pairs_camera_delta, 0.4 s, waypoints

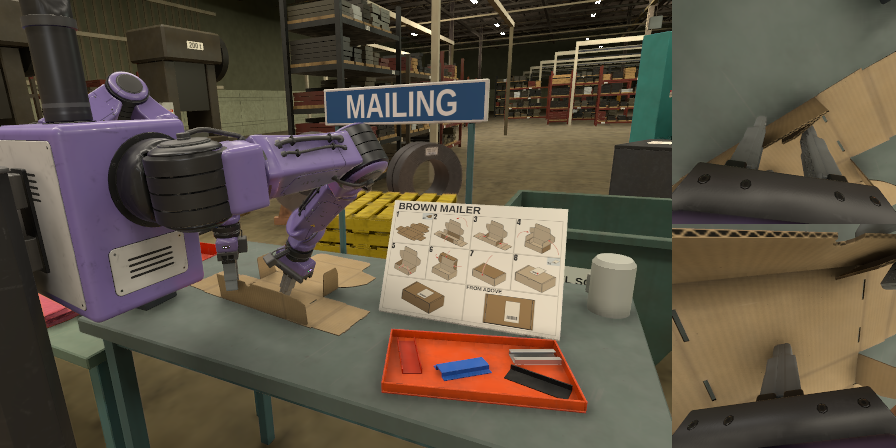R -133 178 1111, -30 83 47, -78 -49 37, 0. L -263 145 1080, 4 96 27, -17 -26 95, 45. Base. Camera 476, -4 -96 -27

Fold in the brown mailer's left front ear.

R: position x=-2 y=+11 z=+0 rotation rx=-1.0 ry=-0.5 rz=-0.1 grip=+1 | L: position x=+2 y=+0 z=+1 rotation rx=-0.3 ry=+0.1 rz=-0.1 grip=-10 | base forward=+0 left=+0 turn_left=+0.0
